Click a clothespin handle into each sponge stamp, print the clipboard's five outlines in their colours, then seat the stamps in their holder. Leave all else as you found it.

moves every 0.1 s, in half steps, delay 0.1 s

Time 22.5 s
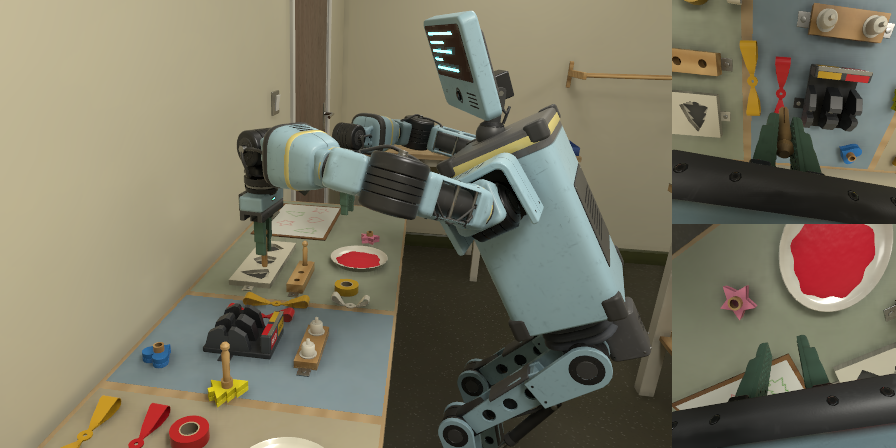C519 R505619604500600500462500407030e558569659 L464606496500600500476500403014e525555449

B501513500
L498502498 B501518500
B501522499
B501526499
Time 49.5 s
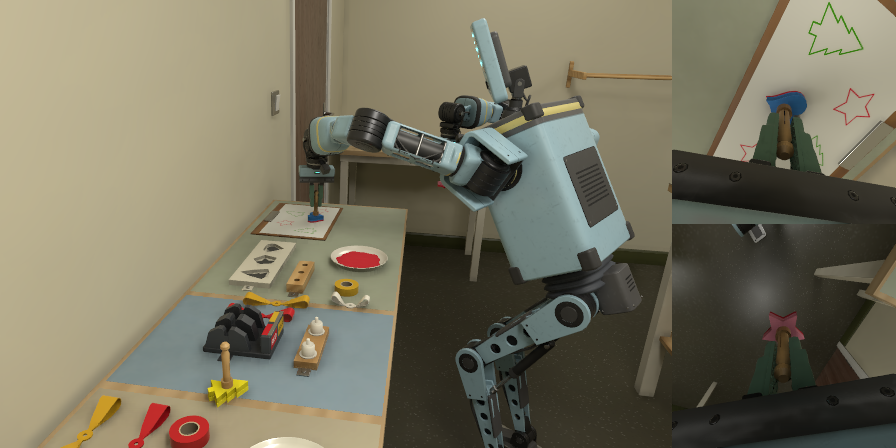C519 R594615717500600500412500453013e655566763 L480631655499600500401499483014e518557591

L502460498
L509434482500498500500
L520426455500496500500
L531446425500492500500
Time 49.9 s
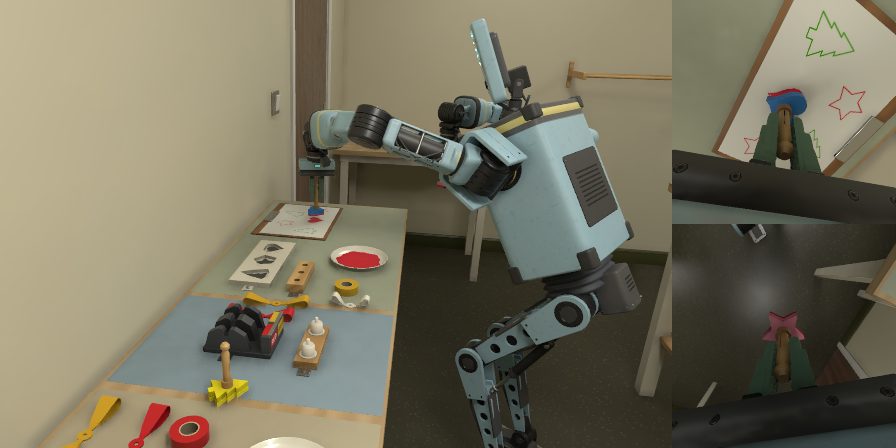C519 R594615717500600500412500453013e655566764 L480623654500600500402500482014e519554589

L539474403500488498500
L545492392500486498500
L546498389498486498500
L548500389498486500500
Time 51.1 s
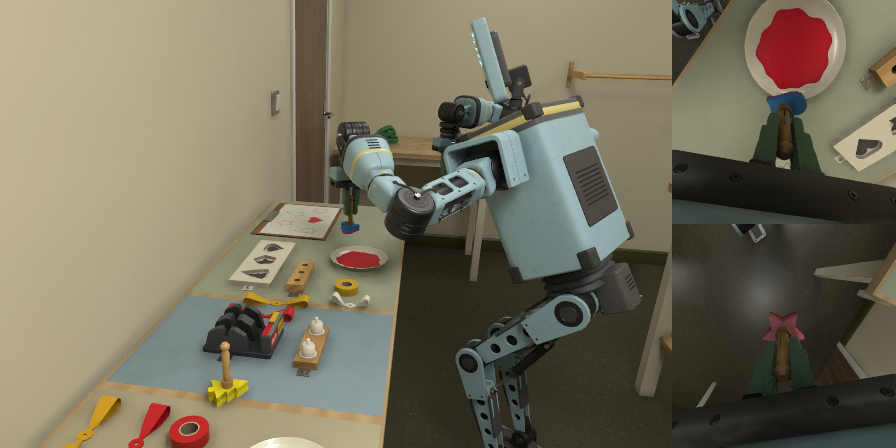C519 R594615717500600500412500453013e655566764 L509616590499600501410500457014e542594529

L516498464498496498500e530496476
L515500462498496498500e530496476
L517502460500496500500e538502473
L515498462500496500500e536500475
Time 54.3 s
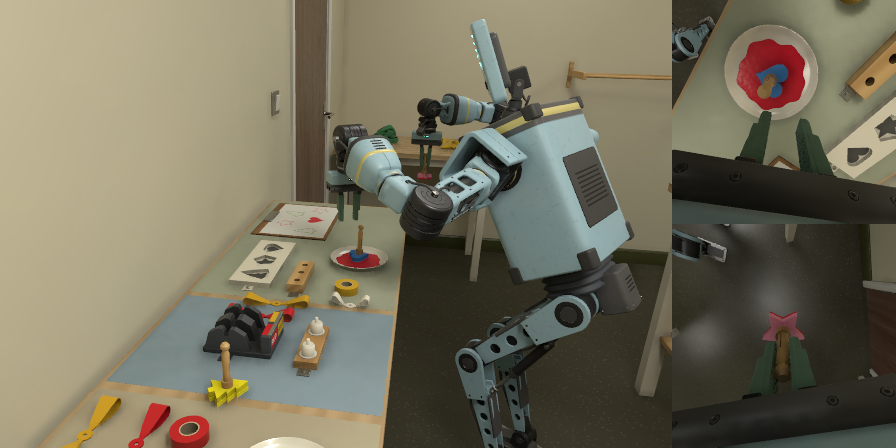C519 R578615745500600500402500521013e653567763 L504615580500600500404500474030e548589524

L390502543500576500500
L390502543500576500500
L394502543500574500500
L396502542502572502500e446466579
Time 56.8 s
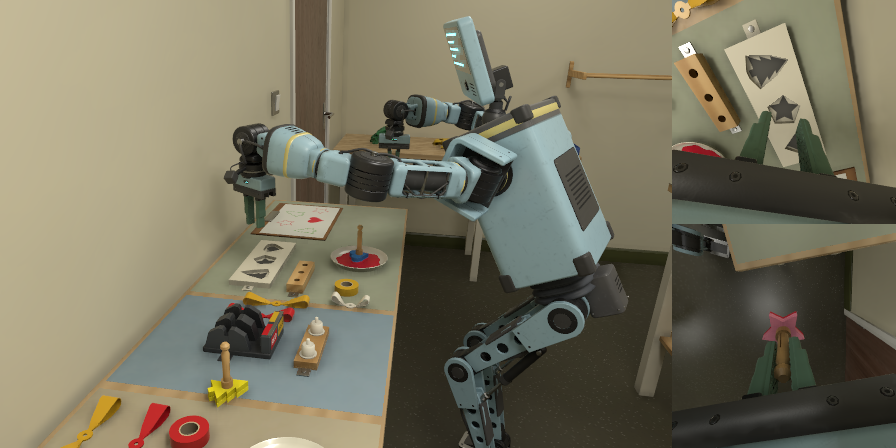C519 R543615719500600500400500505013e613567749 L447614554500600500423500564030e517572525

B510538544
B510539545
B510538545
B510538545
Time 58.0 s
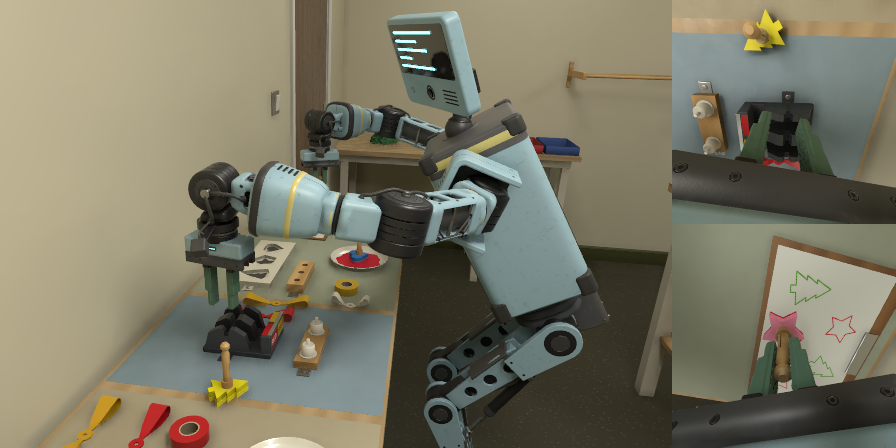C519 R481615640500600500405500468013e536567694 L453614452500600500405500531030e529572451

B505516519
B504512515
B502508510
B501504505
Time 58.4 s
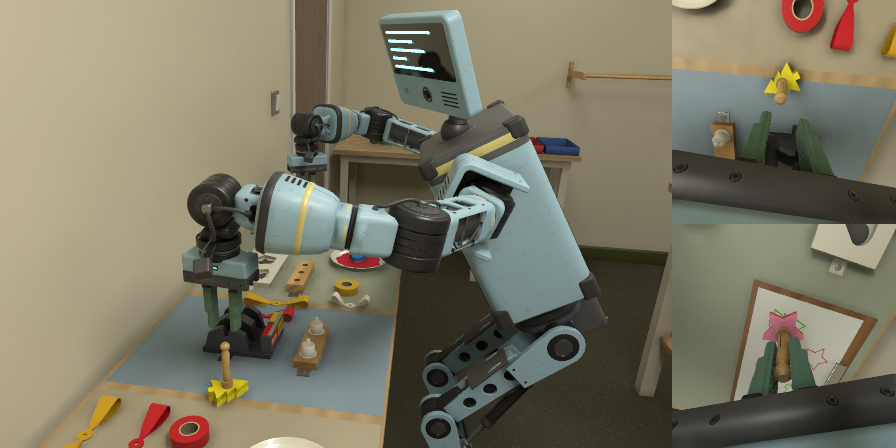C519 R474615625500600500407500462013e526567682 L458614435500600500403500525030e533572439

hold
hold
hold
hold
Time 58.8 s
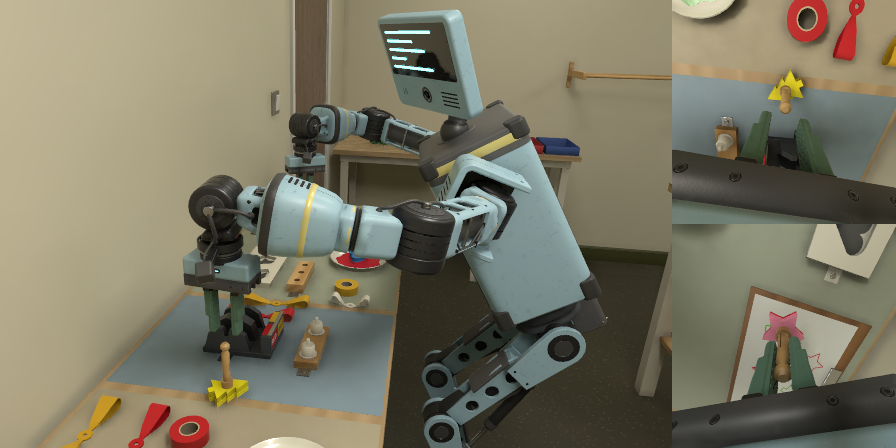C519 R474615623500600500408500462013e524567680 L459614433500600500403500524030e534572437

L500504498
L499520492
L497540486
L497556486
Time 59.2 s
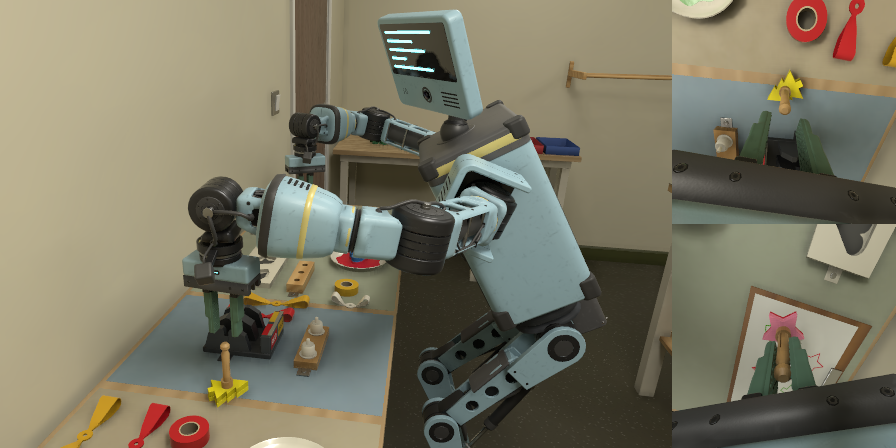C519 R474615623500600500408500462013e524567680 L459616433500600500403500524030e534572437

L499562494
L500558500
L498544500
L500526500
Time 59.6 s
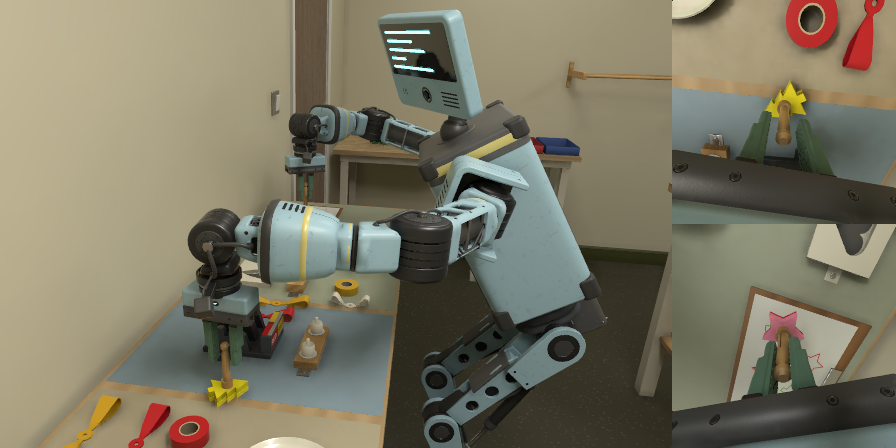C519 R473615623500600500408500462013e524567680 L458628431500600500403500524030e535576437

hold
hold
L500500500500500500470
hold
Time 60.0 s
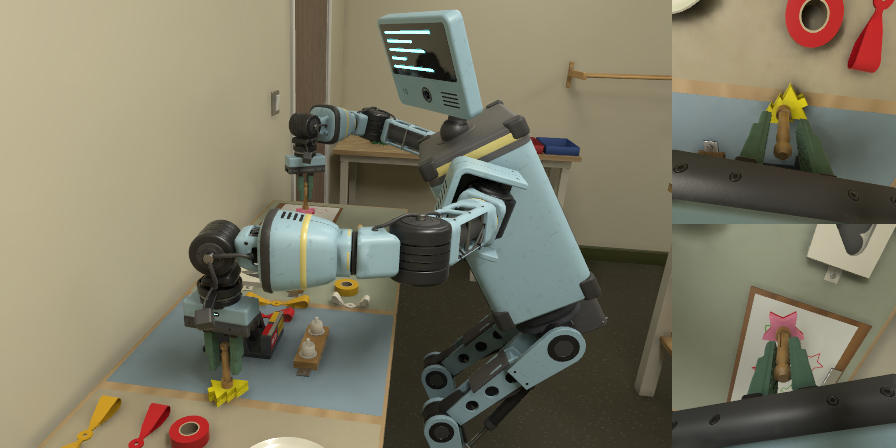C519 R474615623500600500408500462013e524567680 L458631431500600500403500524030e535577436

hold
hold
hold
hold
R489500518 L500474500
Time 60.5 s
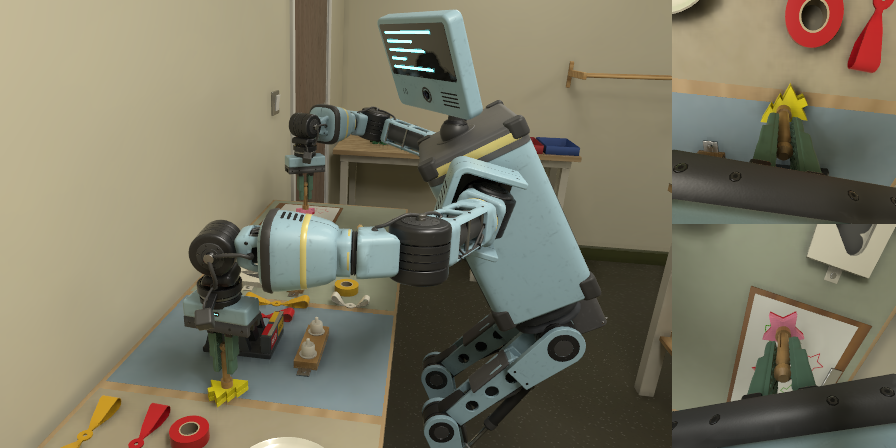C519 R474615623500600500408500462013e524567680 L458631431500600500403500524014e535577437

R475500539 L500446500
R463500562 L500416500
R453500574 L504398497500496500500
R450504581 L518396476500482500500e500474502
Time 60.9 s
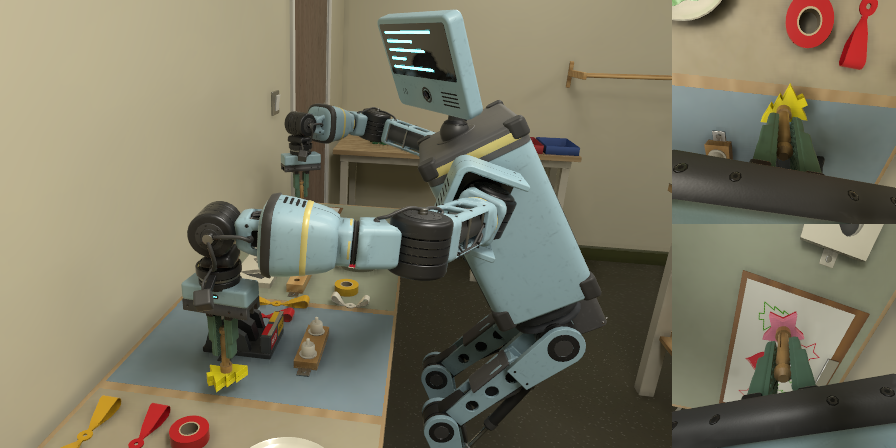C519 R469615631500600500408500462013e525568682 L458621431500600500403500524014e534573437

R455510574 L535410451500464500500
R470520546 L553446423500446498500
R487530519 L565478404500434498500
R495520505 L570496397500428500500
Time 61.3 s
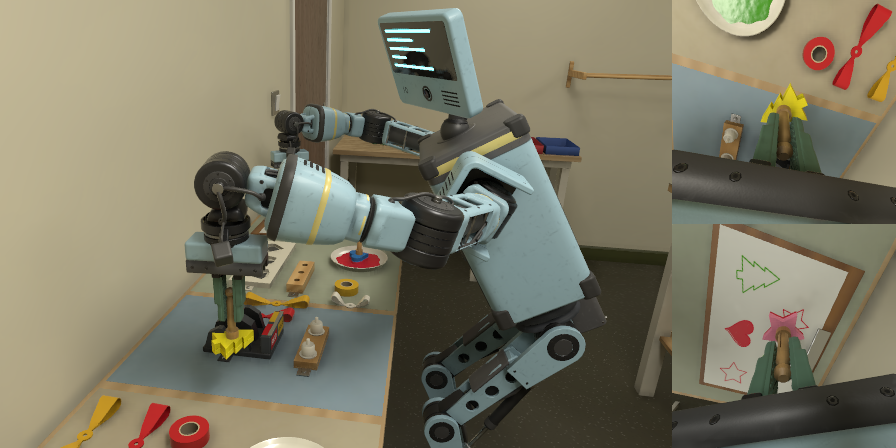C519 R459618646501600500408500462013e526570683 L465602421500600500400500499014e537569436

L572500395498428500500
L570504399498428498500
L566510406500432498500
L553534423498446500500
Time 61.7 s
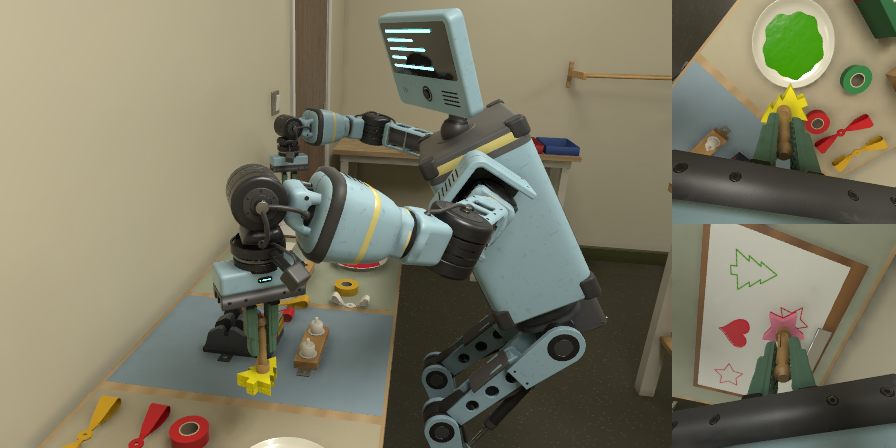C519 R459620646500600500408500462013e526571683 L481602399500600500415500447014e546570431

L537556446498462500500
L519560472498480498500
L504550491
L500528500500500500500
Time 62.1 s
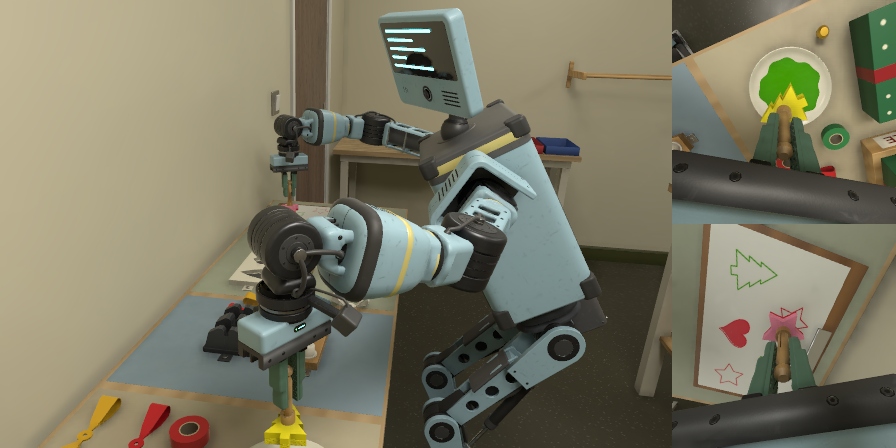C519 R459620646500600500408500462013e526571683 L490612386500600500435500424014e551574429

hold
L498500500
hold
hold
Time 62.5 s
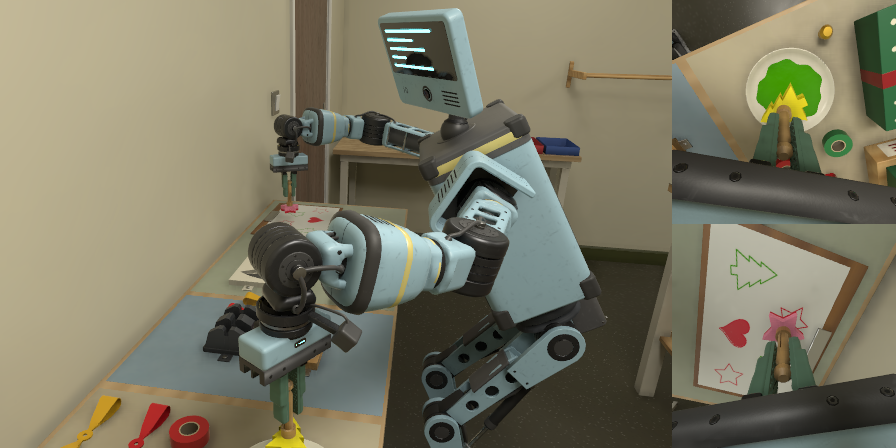C519 R459620646500600500408500462013e526571683 L490615386500600500435500424014e552575429

hold
L497518496
L494538491
L494552489
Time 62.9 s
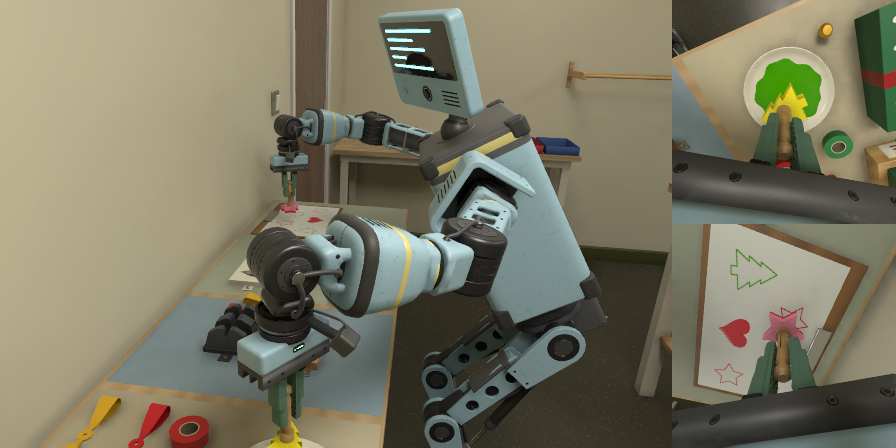C519 R459620646500600500408500462013e526571683 L489618386500600500435500424014e552576429

L494554489
L497546493
L498534498
L500524500
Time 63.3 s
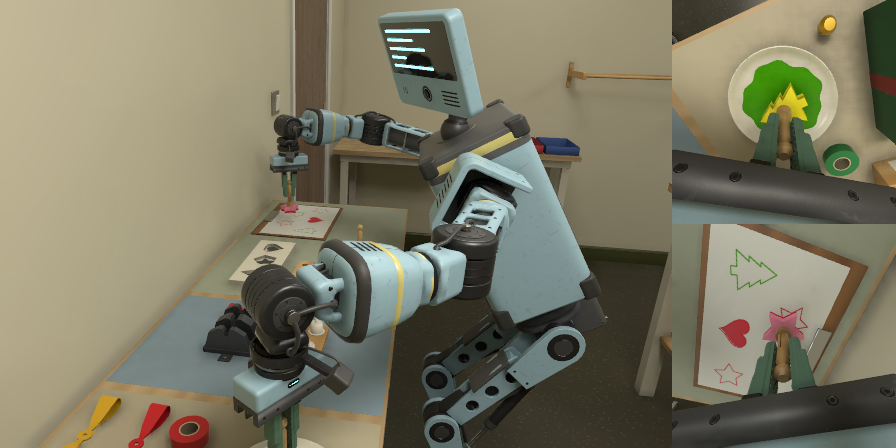C519 R459620646500600500408500462013e526571683 L488629384500600500435500424014e550577429

L502516500
L502512500
hold
hold
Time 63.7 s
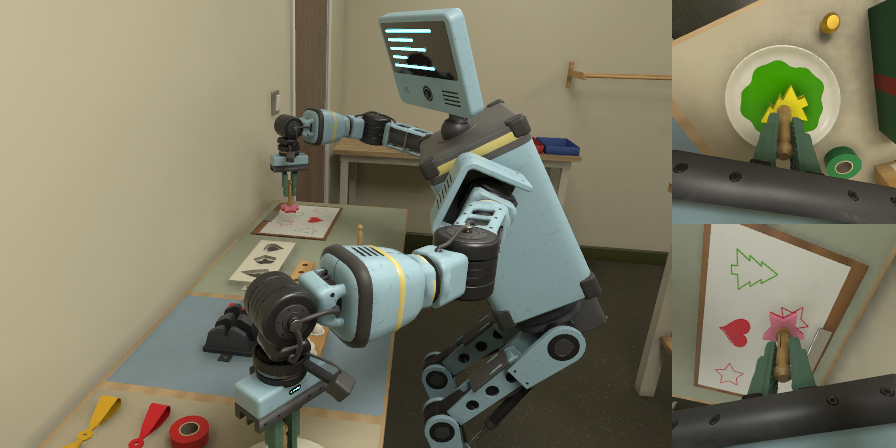C519 R459620647500600500408500462013e526571683 L488630384499600500435499424014e550578429

R488520500500502500500
R478538502500504500500
R480544504 L500512500
R490540502
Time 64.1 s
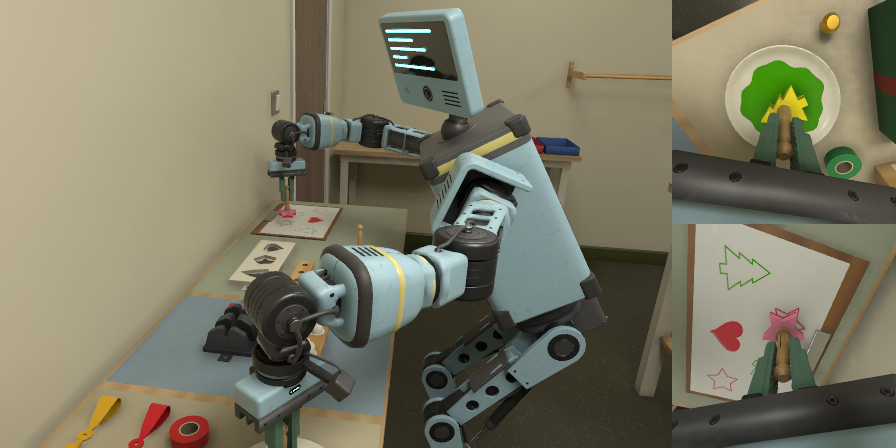C519 R456626647500600500407500463013e524573682 L488630384499600500435500424014e550578429

R496532499
R498520498
R498510498
hold
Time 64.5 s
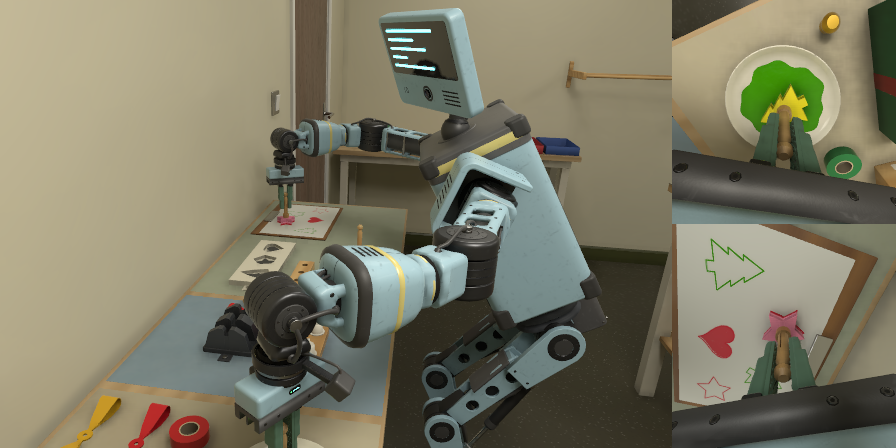C519 R456631647500600500407500463013e524576682 L488630384499600500435499424014e550578429

hold
R498484500 L500492500
R501460504500498500500 L502468502e502500498
R519442527500490500500 L503432504
R543446555500478500500e542474547 L505410505
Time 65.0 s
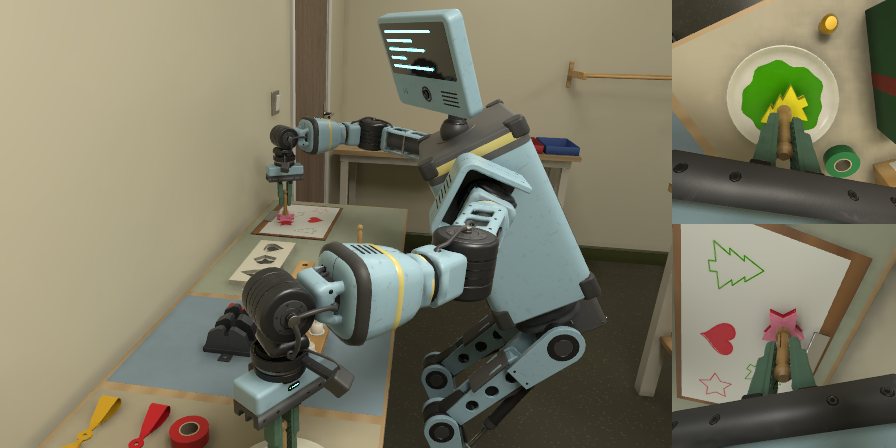C519 R455627647500600500407500463013e524575682 L488628384500600500435500424014e550578429

R558466581498468500500 L503402507
R567492595500462500500 L503412506
R569506595500462498500 L502432502
R563504586500464500500 L502452502
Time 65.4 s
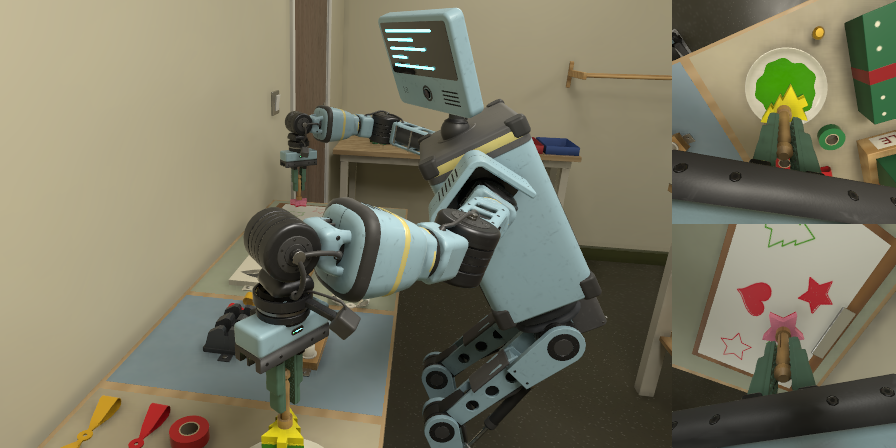C519 R467620663500600500418500443013e536572695 L489608385500600500435500424014e548572431

R549504564500472500500 L502478500500500500500
R535502544502482498500
R516502521502492498500
R503500507 L498502500
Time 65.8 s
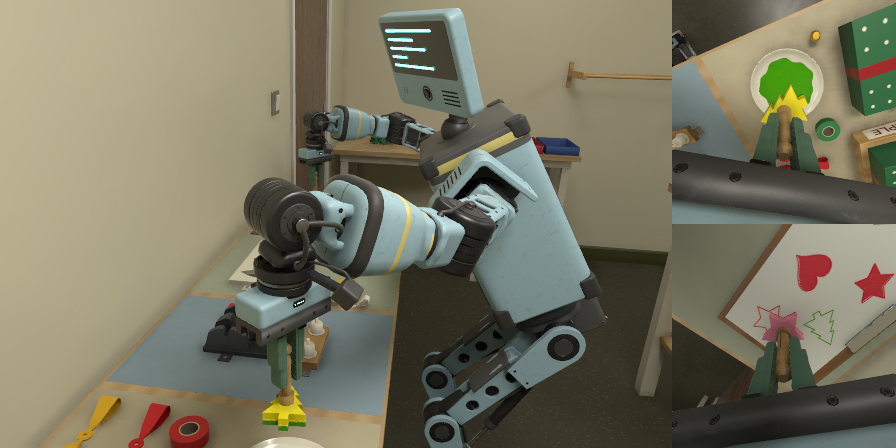C519 R478620678500600500431500427013e549574705 L490602385500600500435500424014e546569432

hold
hold
hold
R511518504
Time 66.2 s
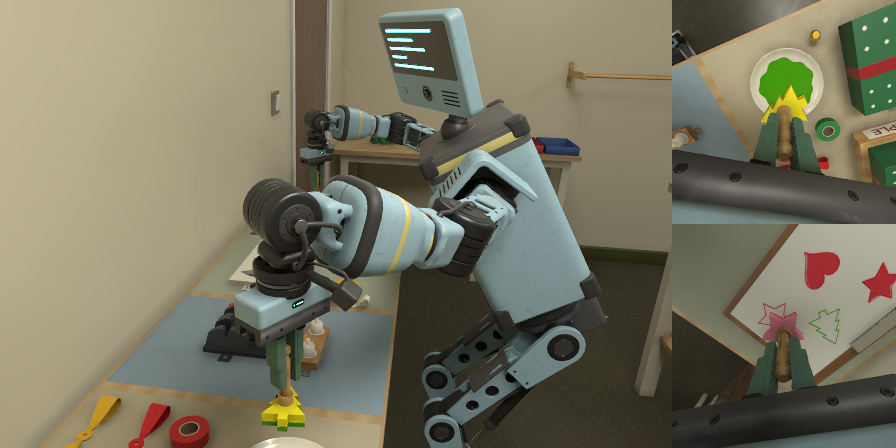C519 R478620679500600500432500427013e550574705 L489602385500600500435500424014e546569432

R522538510500502500500
R520546510e523512514
R509542504e511508506
R502530500
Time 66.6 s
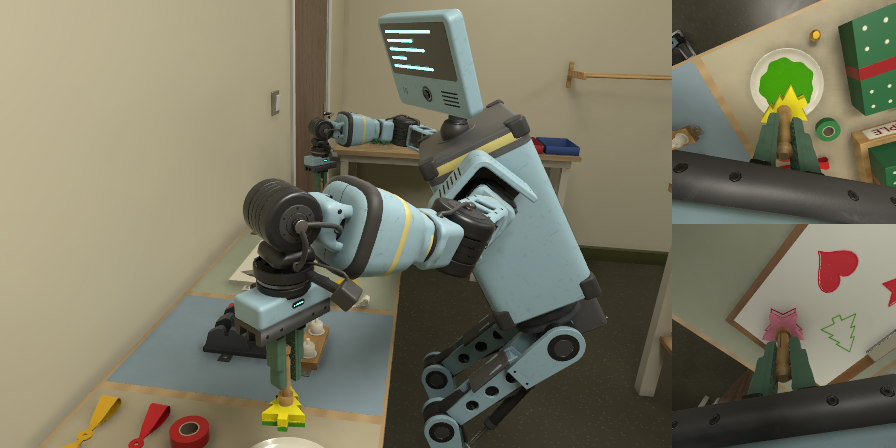C519 R482628681500600500431500427013e553576707 L489602385500600500435500424014e546569432

R500520500
R500512500
hold
hold
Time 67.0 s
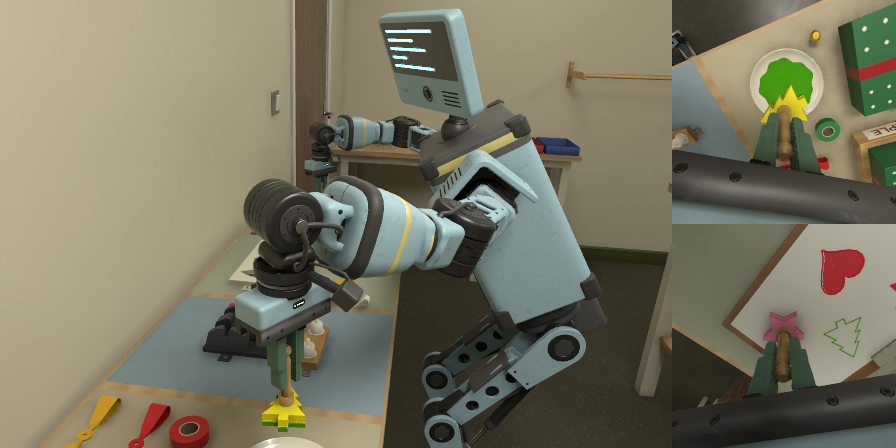C519 R482631680500600500431500427013e554577707 L489602385500600500435500424014e546569432

hold
R500488502 L497498517500486500500
R500464502 L497498537500468500500
R500430500 L498500555500454500500
R502410498 L499500567500442500500
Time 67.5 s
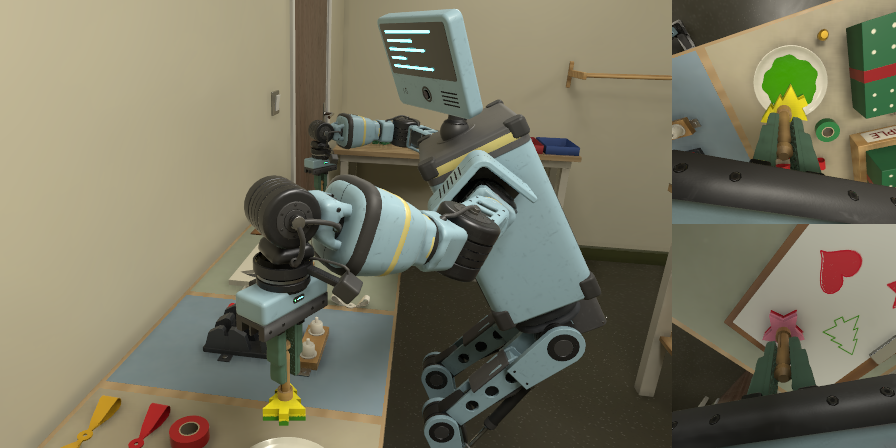C519 R482627681500600500431500427013e554576707 L489602389500600500444500417014e549571430

R500404498 L496500576500434500500
R500412500e494464491 L495500580500432500500
R500430500 L495500582500430500500
R500452500 L495500582502430500500
